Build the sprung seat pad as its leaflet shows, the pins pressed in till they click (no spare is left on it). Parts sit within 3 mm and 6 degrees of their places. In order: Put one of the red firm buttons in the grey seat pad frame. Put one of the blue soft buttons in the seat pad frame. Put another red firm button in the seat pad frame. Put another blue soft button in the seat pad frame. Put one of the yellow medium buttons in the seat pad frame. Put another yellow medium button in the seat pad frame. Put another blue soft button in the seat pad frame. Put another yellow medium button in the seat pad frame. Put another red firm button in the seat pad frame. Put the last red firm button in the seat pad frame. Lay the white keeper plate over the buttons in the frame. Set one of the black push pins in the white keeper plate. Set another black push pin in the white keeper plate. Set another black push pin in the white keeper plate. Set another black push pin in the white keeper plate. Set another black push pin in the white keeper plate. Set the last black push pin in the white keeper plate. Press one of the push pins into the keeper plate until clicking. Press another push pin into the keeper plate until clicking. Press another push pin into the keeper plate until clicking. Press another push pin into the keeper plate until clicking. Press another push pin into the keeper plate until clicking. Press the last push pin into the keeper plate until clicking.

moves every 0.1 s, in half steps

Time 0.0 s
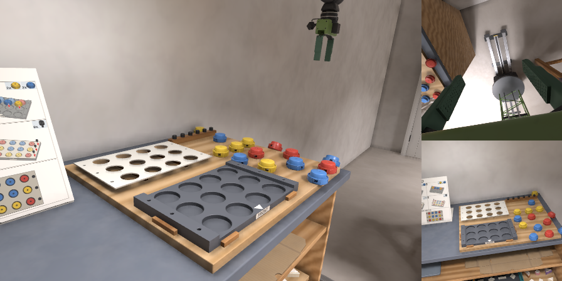C516 R615496550500600500567500575104e680353499

hold
B500500504
B500500513
B500500526
B500500539
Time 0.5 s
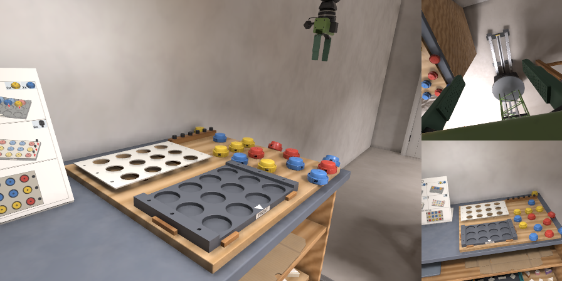C516 R608496541500600500562500578104e677353495

B500500551
B500500560
B500500567
B500500572
B500500575
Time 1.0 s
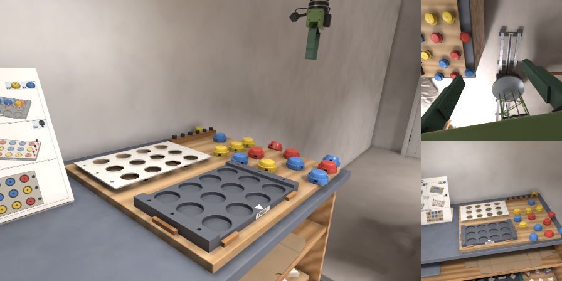C516 R585496497500600500541500591104e664353471

B500500575
B500500572
B500500567
B500500560
B500500551
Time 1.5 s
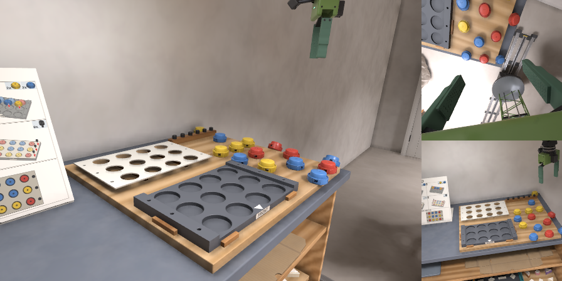C516 R572496446500600500517500599104e655353440

B500500540
B500500528
B500500515
hold
hold
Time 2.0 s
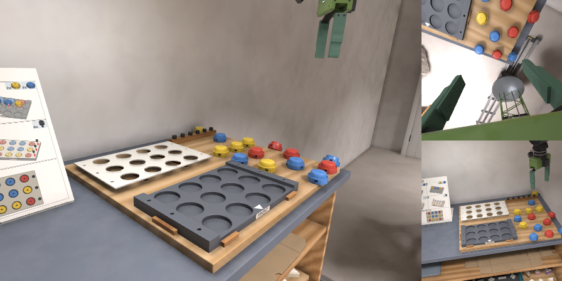C516 R571496432500600500510500600104e655353429

hold
hold
hold
R499512512498498501460
R497526526495498503460
R494546546490496507460
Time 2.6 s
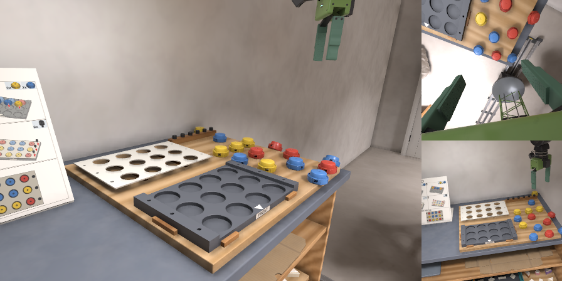C516 R571499435499600498509502600096e653354431

R491560563487494509460
R491568572487492509472
R491572572487492509500
R493570571486492512500
R491568572486492512500
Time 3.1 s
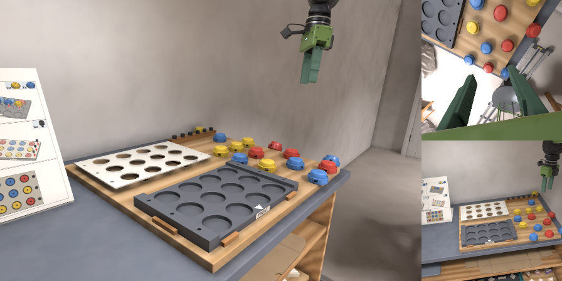C516 R569517453491598485501515599054e644364449

R491570572486492512500
R489570572486494512500
R492570573487494511500
R491568572488492512500
R491570567487492513500
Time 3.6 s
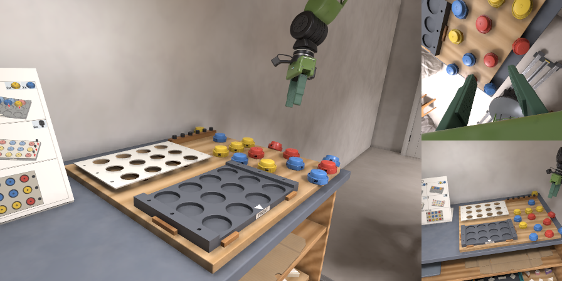C516 R566536473482594472492527596054e635379470

R493572566487492513500
R493576562488494512500
R493576553487494511500
R495562534491496509500
R498544514496498506500
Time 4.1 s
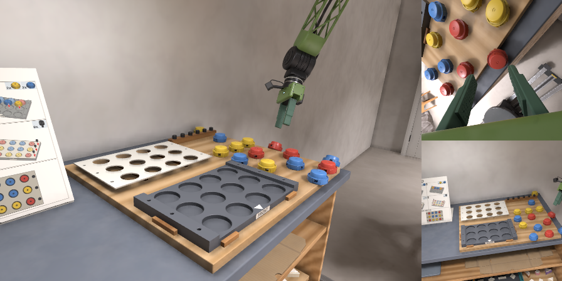C516 R564556488475588460483537591054e628398490

R500520500499498503500
R500506500
hold
hold
R499512494504502503500
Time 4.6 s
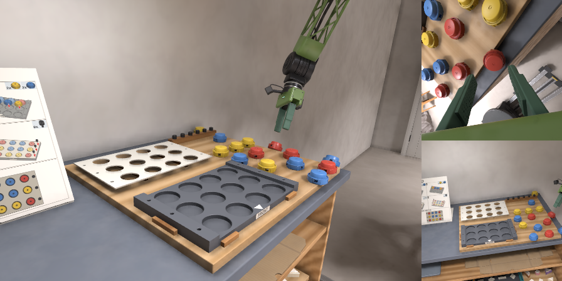C516 R564559488475588459482537591054e627400491

R496526488507502505500
R488544484513504509500
R479554484516504510500
R482546487512504505500
R489528492505502502500
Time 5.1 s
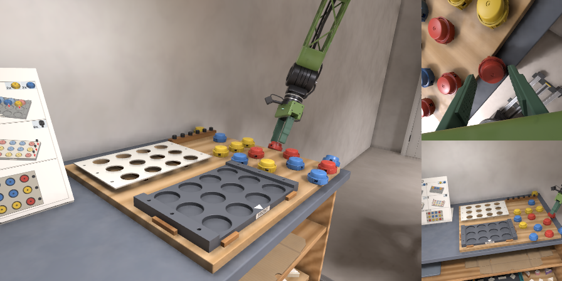C516 R561570484468590469483526595054e621406486

R496512497
R499504498
hold
R500498500500500500473
hold
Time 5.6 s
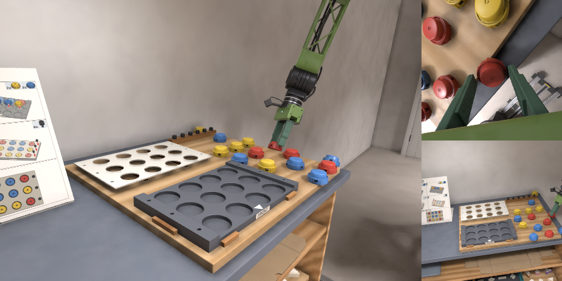C516 R560571484468590470483526595054e620407486

hold
hold
hold
hold
hold
hold
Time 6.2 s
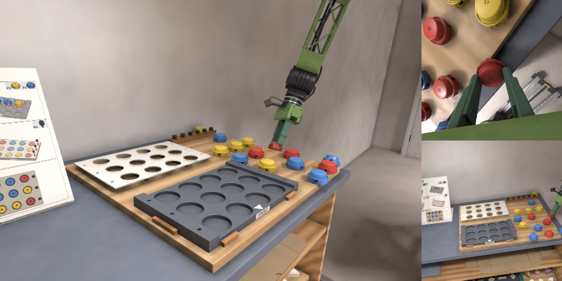C516 R560571484468590470483526595037e620407486

R500498500
R500482500
R499462498
R492440488502500499500
R480430474503500496500
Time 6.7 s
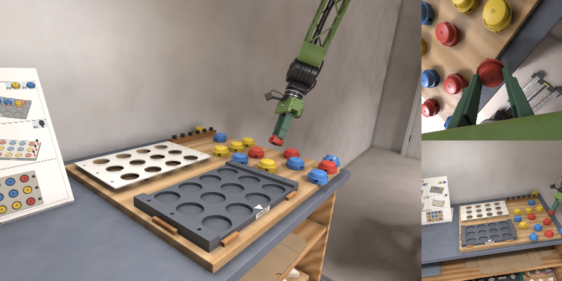C516 R560563483468590470483525595036e623401483

R461450448504500496500
R446480426505500493500
R437500417507500492500
R437500417508500494500
R437498417508500494500
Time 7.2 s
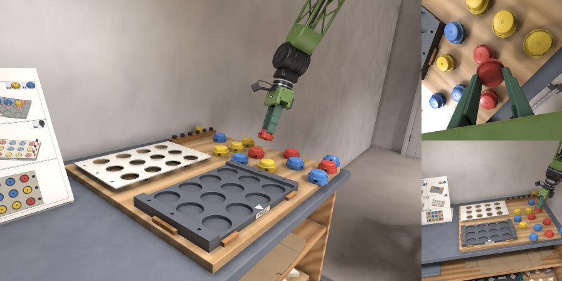C516 R546557464473593475484521596036e618398464

R436500416507500492500
R437502417507500492500
R437502417508500494500
R439502417506500495500
R439500417505500493500
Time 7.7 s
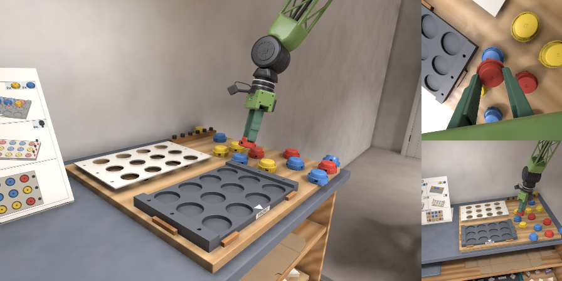C516 R528557441481596482485515598036e610404444

R437500417507500492500
R437502417507500492500
R437500417508500494500
R439500418506502495500
R438502415506502495500
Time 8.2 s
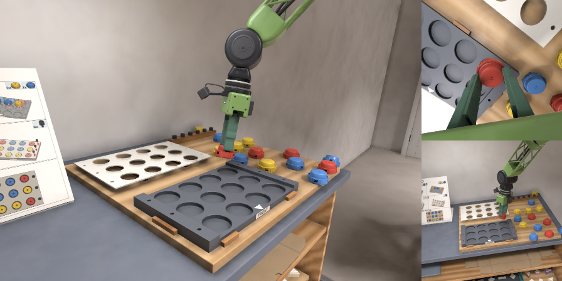C516 R511557418488599488487510599036e603416426

R439502417507500492500
R437502417507498492500
R437502417506500495500
R439500417506500495500
R439502418508500494500
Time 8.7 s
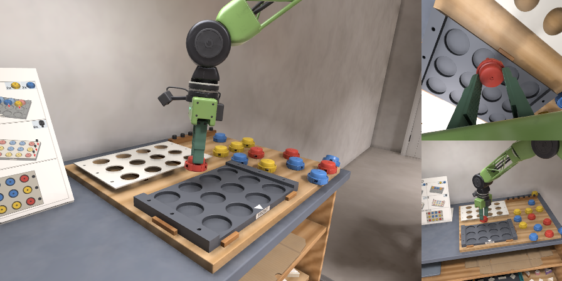C516 R494557396495600495487504599036e596436409

R443508426506500495500
R449516434504500496500
R463524452504500496500
R480534474
R494530492
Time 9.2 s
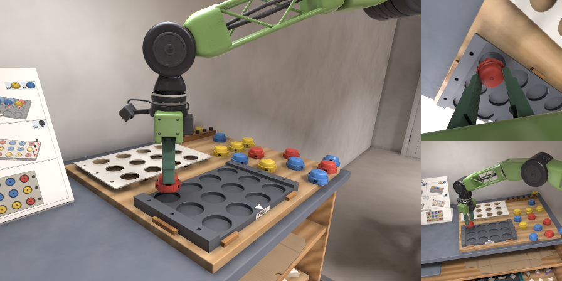C516 R482562380500600500487500599036e591463398

R498514501
hold
hold
hold
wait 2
R499500503
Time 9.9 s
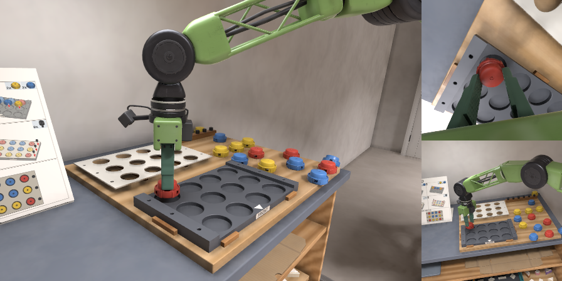C516 R482564380500600500487500599036e590464398

hold
hold
hold
R500508500
R499518503
R499522503
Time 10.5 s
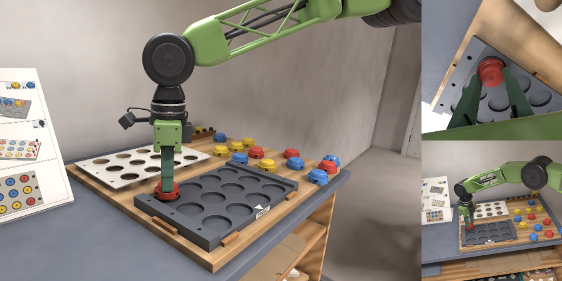C516 R482566381500600500487500599036e590466398

R498520501
hold
hold
hold
R500500500500500500500
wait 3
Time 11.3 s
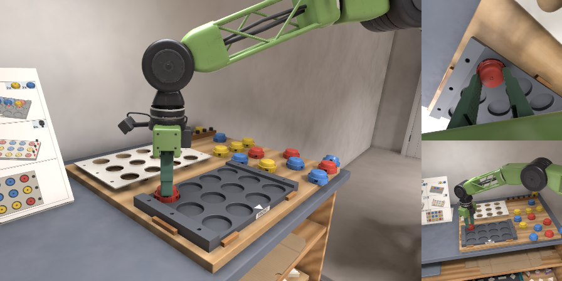C516 R482567381500600500487500599036e590467398

R500502500500500500512
hold
hold
hold
R500498500
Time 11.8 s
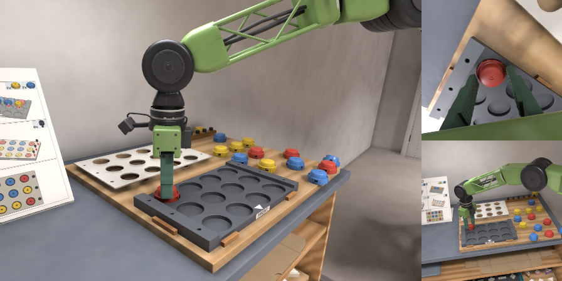C516 R482568381500600500487500599048e590467398

R500486500
R502472504500500500506
R509462531
R516462568
R523472596
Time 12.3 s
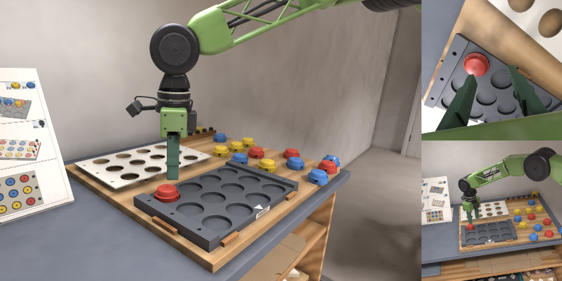C516 R484560391499600500487500599054e591457403

R526488603
R527498605499500498500
R528498607
R528500607
R528500607
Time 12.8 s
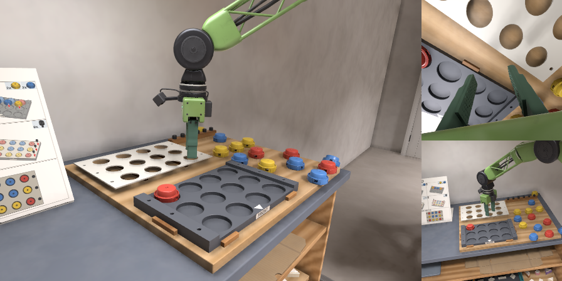C516 R492559420500600500487500599054e593442420

R526498607
R528500607
R527500605
R528500607
R528500607
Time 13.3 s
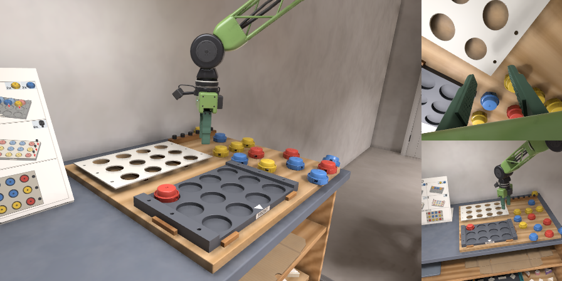C516 R500559449500600500487500599054e596434439

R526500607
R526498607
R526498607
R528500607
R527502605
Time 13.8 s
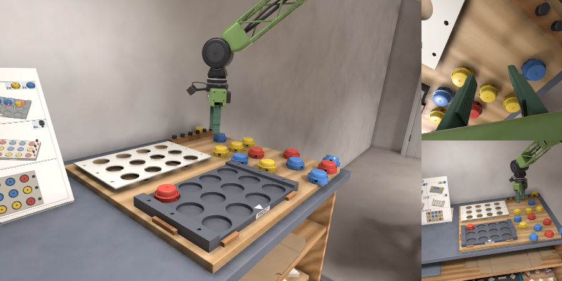C516 R507559479500600500487500599054e600431457

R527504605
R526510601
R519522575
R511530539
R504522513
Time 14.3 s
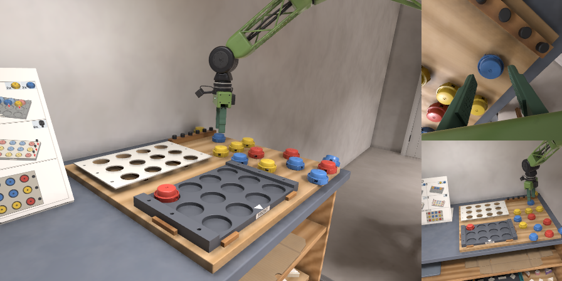C516 R512564498500600500487500599054e602433472

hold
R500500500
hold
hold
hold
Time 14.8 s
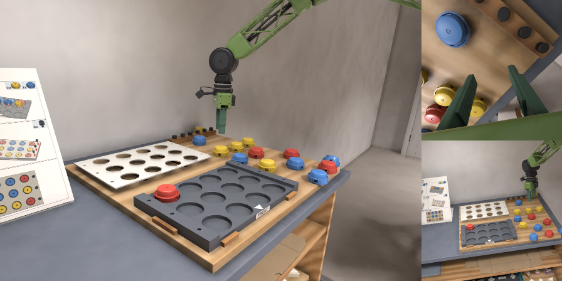C516 R512564498500600500487500599054e602434472

hold
hold
hold
R492496493
R479494486
R460496473
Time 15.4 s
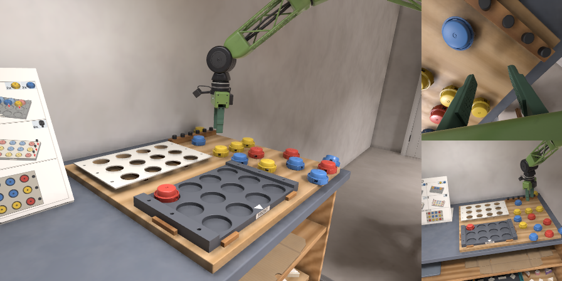C516 R509563496500600500487500599054e601435471

R446500462
R437502458
R439500459
R454504469
R471506481
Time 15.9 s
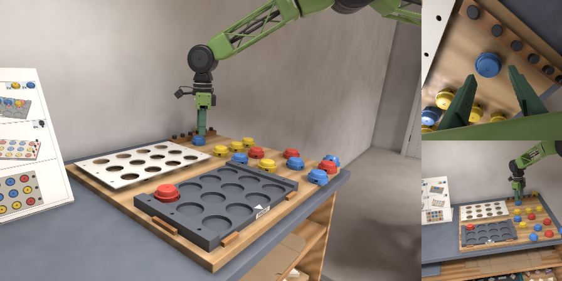C516 R495564486501600500487500599054e596449464

R488504493
R496502497
hold
hold
hold
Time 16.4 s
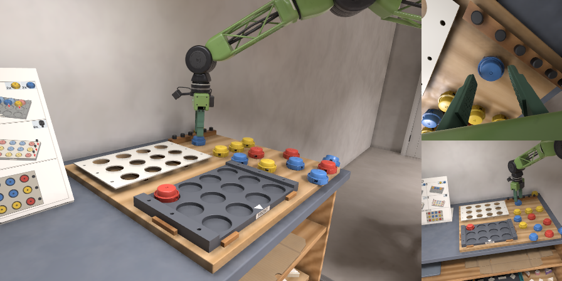C516 R494564486500600500487500599054e595451463

R502510499
R501520497
R499526498
R499520498
R500510500
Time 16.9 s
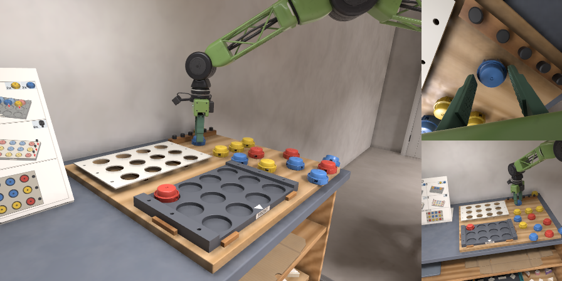C516 R494569485500600500487500599054e594454463

R500502500
R500500500500500500473
hold
hold
hold
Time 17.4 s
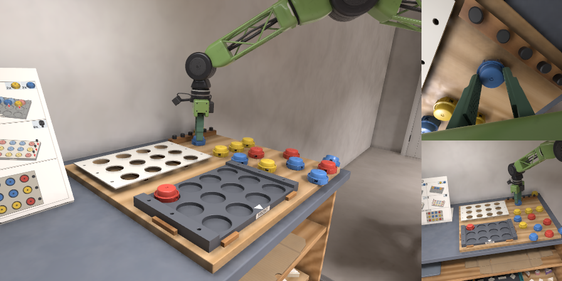C516 R494569485500600500487500599037e594454463

hold
hold
R500498500
R500484500
R501466497
R501446479
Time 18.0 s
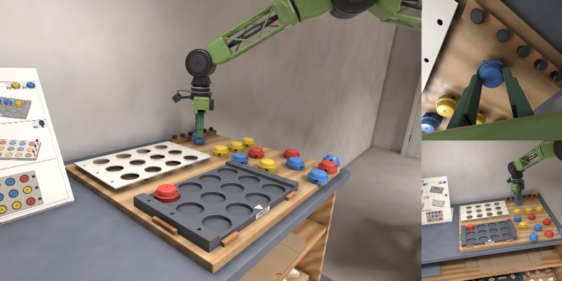C516 R494566485500600500487500599036e595451462

R498440456
R498458428
R500482406
R499498395
R499498395
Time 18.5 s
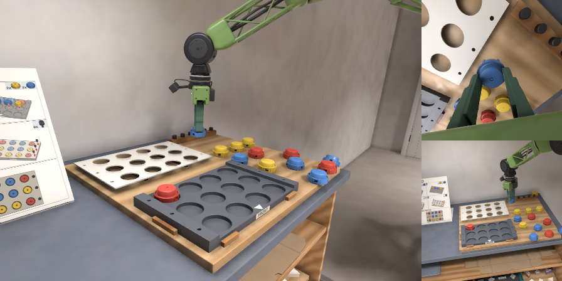C516 R493557464500600500487500599036e595441450

R499500398
R499502395
R499500395
R499498398
R500500397
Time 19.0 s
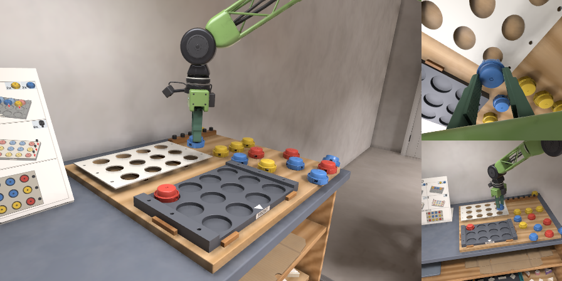C516 R493557436500600500487500599036e594438432

R499500395
R499500395
R499500395
R500500397498500501500
R499504400
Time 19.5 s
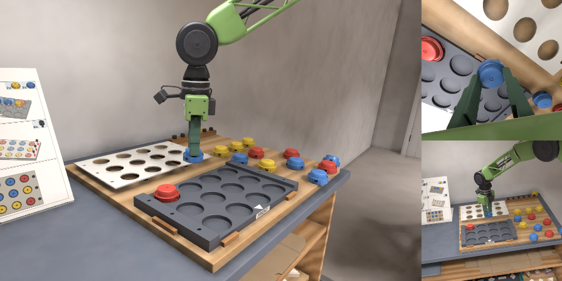C516 R493557407500600500487500599036e594439415

R499522416
R498540434
R498544465
R499536489
R500528500
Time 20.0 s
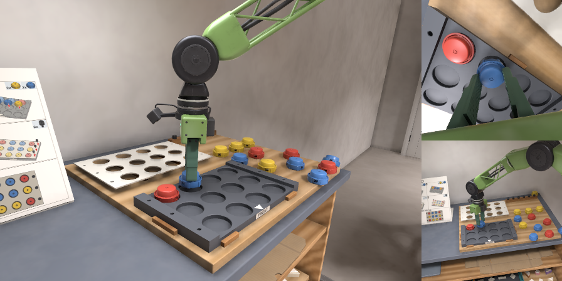C516 R493565393500600500487500599036e593446406

R500522500
R500510500
hold
R500502500
hold
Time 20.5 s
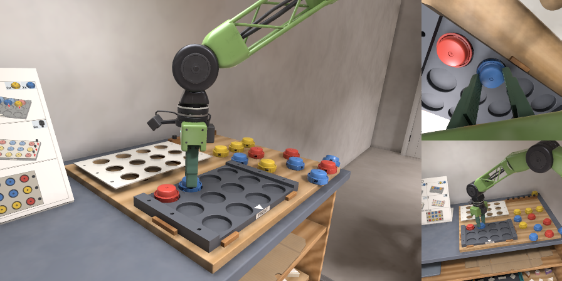C516 R493568393500600499487501599036e593448406

R500502500500500500512
hold
hold
hold
R500496500
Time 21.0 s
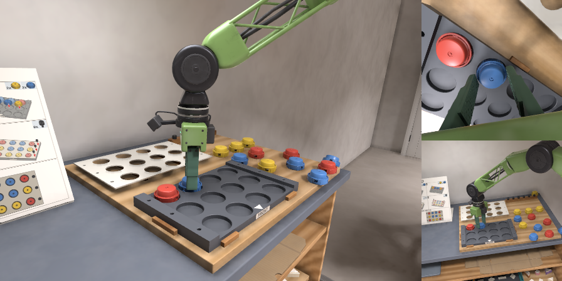C516 R493569393500600499487501599049e593448406

R500482500
R503466505500500500505
R521456530
R541460556
R553472576
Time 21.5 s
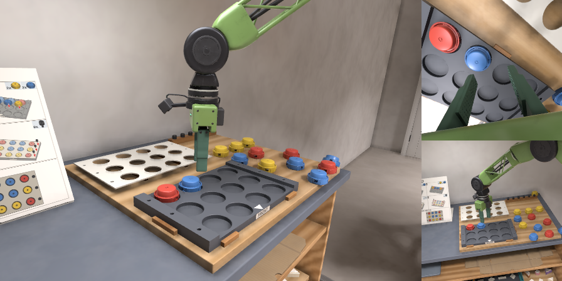C516 R499559401499600499487501599054e596437409

R558492585
R561500586
R561498588
R561498586
R561502588
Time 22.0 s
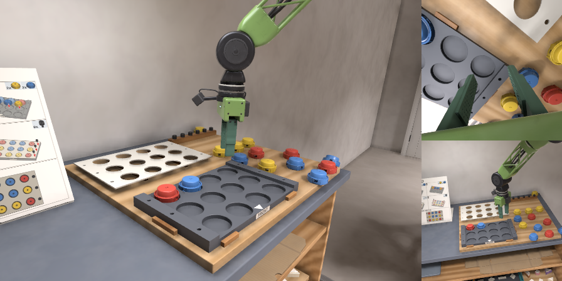C516 R516559425500600499487501599054e601420424

R562500585
R561498586
R561500588
R561502586
R560504584
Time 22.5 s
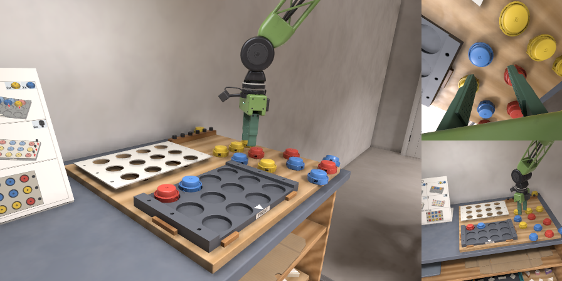C516 R532559449500600499487501599054e607409440

R554512578
R536522554
R518528527
R508520507
R502506504
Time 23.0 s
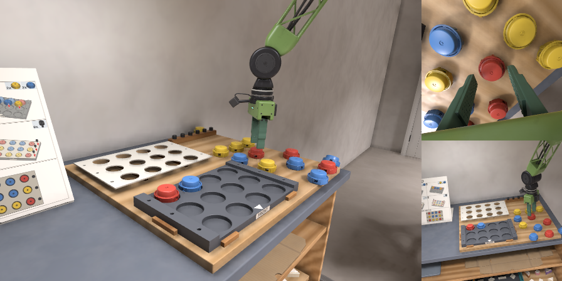C516 R540564459500600499487501599054e608409449

hold
hold
hold
hold
R501510497
R501520497
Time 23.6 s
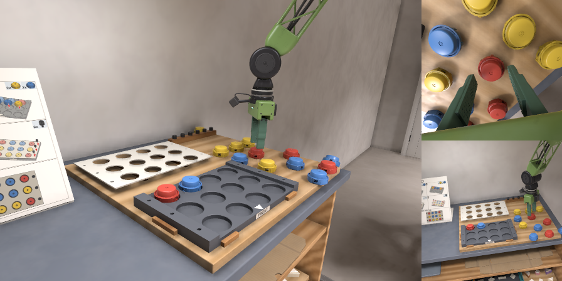C516 R540565459500600499487501599054e608409449

R499524498
R500522500
hold
hold
R500498500500500500474
